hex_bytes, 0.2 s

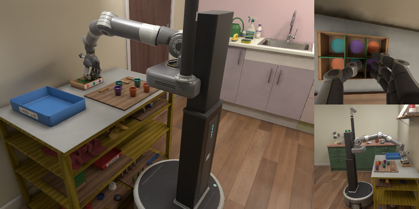R -472 583 1584, -12 97 22, 49 -14 86, 24, tips 0 -25 176, 30 22 178, 0 22 178, -30 22 178. Base. Camera 1433, 1 45 89, 100 -2 0

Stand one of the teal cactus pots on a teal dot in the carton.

80382A6C9800800800CF3800800800800800800800800800800800800800800800
